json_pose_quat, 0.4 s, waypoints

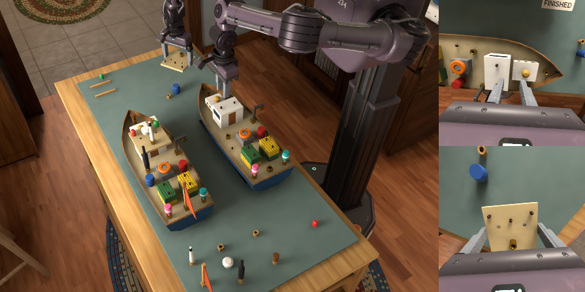R 498 -437 74, 0 0 -100, 65 -76 0, 99. L 450 -84 182, 0 0 -100, 13 -99 0, 31. Base. Camera 853 929 1135, -24 -62 -75, -93 37 -1
{"right": {"position": [0.498, -0.437, 0.074], "rotation": [0.001, 0.937, 0.349, 0.001], "gripper": 0.099}, "left": {"position": [0.450, -0.084, 0.182], "rotation": [0.001, -0.998, -0.065, -0.002], "gripper": 0.031}, "base": [0.000, 0.000, 0.000]}

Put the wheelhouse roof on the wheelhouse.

{"right": {"position": [0.488, -0.357, 0.113], "rotation": [0.001, 0.990, 0.142, 0.001], "gripper": 0.091}, "left": {"position": [0.421, 0.060, 0.183], "rotation": [0.001, -0.998, -0.065, 0.000]}}
